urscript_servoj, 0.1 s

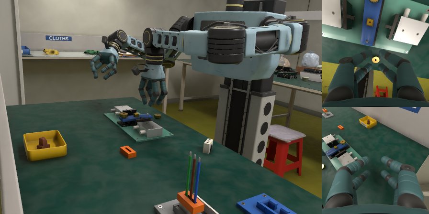R joints -42 47 50 130 94 -63 56, 406 -351 141, 65 48 -59, 59 -81 0, 24, tips 19 -20 131, 19 20 131, -19 21 131, -19 -20 131. L joints 84 -1 -90 97 -96 90 10, 330 -104 74, 0 0 -100, 4 -100 0, 13, tips 19 15 131, 19 -14 131, -19 -15 131, -19 14 131. Torso joints 638. Base. Camera 934 649 319, -63 -73 -27, -77 64 6
servoj([-0.7266, 0.8121, 0.8745, 2.2769, 1.6378, -1.1004, 0.9722]) # right
rq_move(200) # right
set_thumb([0.019, -0.020, 0.131]) # right
set_index([0.019, 0.020, 0.131]) # right
set_middle([-0.019, 0.021, 0.131]) # right
set_ring([-0.019, -0.020, 0.131]) # right
servoj([1.4592, -0.0168, -1.5770, 1.6910, -1.6829, 1.5765, 0.1809]) # left
rq_move(225) # left
set_thumb([0.019, 0.015, 0.131]) # left
set_index([0.019, -0.014, 0.131]) # left
set_middle([-0.019, -0.015, 0.131]) # left
set_ring([-0.019, 0.014, 0.131]) # left
set_torso([0.638])
set_base([0.000, 0.000, 0.0000])

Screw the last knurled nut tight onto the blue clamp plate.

rq_move(199) # right
set_middle([-0.019, 0.021, 0.132]) # right
set_ring([-0.019, -0.021, 0.132]) # right
servoj([1.4325, -0.0330, -1.5749, 1.7593, -1.7076, 1.5942, 0.8487]) # left
set_index([0.019, -0.015, 0.131]) # left
set_base([0.000, 0.000, 0.0002])
